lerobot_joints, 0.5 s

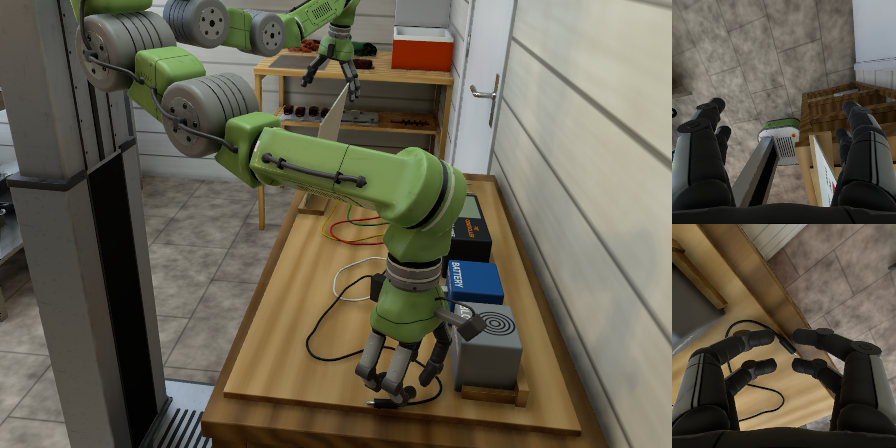R joints 28 17 41 34 144 110 -121, 541 -448 57, 2 -2 -100, -55 -84 0, 17, tips 18 -17 131, 18 16 131, -18 16 131, -18 -16 131. L joints 57 -4 70 44 118 136 -126, 298 612 168, -14 14 -98, 95 -25 -17, 126, tips 18 74 147, 18 -74 147, -18 -74 147, -18 74 147. Torso joints 828. Base. Camera 515 -992 535, -10 89 -44, 99 13 3
{"right_j1.pos": 28.5, "right_j2.pos": 16.7, "right_j3.pos": 41.0, "right_j4.pos": 34.4, "right_j5.pos": 144.1, "right_j6.pos": 110.2, "right_j7.pos": -121.0, "right_grip.pos": 13, "right_thumb_x.pos": 18.4, "right_thumb_y.pos": -16.6, "right_thumb_z.pos": 131.0, "right_index_x.pos": 18.4, "right_index_y.pos": 16.2, "right_index_z.pos": 130.6, "right_middle_x.pos": -18.4, "right_middle_y.pos": 16.0, "right_middle_z.pos": 130.6, "right_ring_x.pos": -18.4, "right_ring_y.pos": -16.3, "right_ring_z.pos": 130.7, "left_j1.pos": 56.7, "left_j2.pos": -4.5, "left_j3.pos": 69.6, "left_j4.pos": 44.3, "left_j5.pos": 117.7, "left_j6.pos": 136.0, "left_j7.pos": -126.4, "left_grip.pos": 100, "left_thumb_x.pos": 18.4, "left_thumb_y.pos": 74.0, "left_thumb_z.pos": 146.6, "left_index_x.pos": 18.4, "left_index_y.pos": -74.1, "left_index_z.pos": 146.5, "left_middle_x.pos": -18.4, "left_middle_y.pos": -74.1, "left_middle_z.pos": 146.5, "left_ring_x.pos": -18.4, "left_ring_y.pos": 74.0, "left_ring_z.pos": 146.5, "t1.pos": 827.5, "forward.pos": 0.0, "left.pos": 0.0, "turn_left.pos": 0.0}

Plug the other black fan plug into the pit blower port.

{"right_j1.pos": 27.7, "right_j2.pos": 16.1, "right_j3.pos": 44.4, "right_j4.pos": 30.6, "right_j5.pos": 145.7, "right_j6.pos": 108.7, "right_j7.pos": -157.6, "right_grip.pos": 13, "right_thumb_x.pos": 18.4, "right_thumb_y.pos": -16.5, "right_thumb_z.pos": 130.9, "right_index_x.pos": 18.4, "right_index_y.pos": 16.6, "right_index_z.pos": 130.8, "right_middle_x.pos": -18.4, "right_middle_y.pos": 15.7, "right_middle_z.pos": 131.0, "right_ring_x.pos": -18.4, "right_ring_y.pos": -16.9, "right_ring_z.pos": 130.5, "left_j1.pos": 56.7, "left_j2.pos": -4.5, "left_j3.pos": 69.6, "left_j4.pos": 44.3, "left_j5.pos": 117.7, "left_j6.pos": 136.0, "left_j7.pos": -126.4, "left_grip.pos": 100, "left_thumb_x.pos": 18.4, "left_thumb_y.pos": 74.0, "left_thumb_z.pos": 146.6, "left_index_x.pos": 18.4, "left_index_y.pos": -74.1, "left_index_z.pos": 146.5, "left_middle_x.pos": -18.4, "left_middle_y.pos": -74.1, "left_middle_z.pos": 146.5, "left_ring_x.pos": -18.4, "left_ring_y.pos": 74.1, "left_ring_z.pos": 146.5, "t1.pos": 827.5, "forward.pos": 0.0, "left.pos": -0.1, "turn_left.pos": 0.0}
